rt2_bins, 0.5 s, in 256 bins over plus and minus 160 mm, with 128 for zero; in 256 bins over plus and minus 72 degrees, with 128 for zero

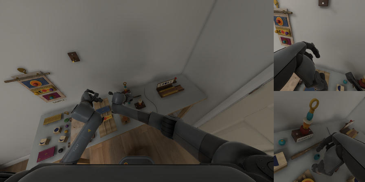R 573 89 61, 7 13 -99, 77 -64 -3, 23, tips 17 19 123, 26 73 125, 6 44 75, -13 40 67. L 497 270 233, 60 -28 -75, -53 -84 -11, 30, tips 18 -15 108, 27 -78 109, 6 -44 75, -13 -40 67. Base. Head 0 50. Camera 127 0 730, 64 0 -77, 0 -100 0

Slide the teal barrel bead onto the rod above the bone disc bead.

0 137 111 117 128 128 128 194 128 128 128 128 128 128 128 128 128 128 128 128 128 128 128 128 128 128 176 128 128 128 128 128 128 128 128 128 128 128 128 128 128 128 128 128
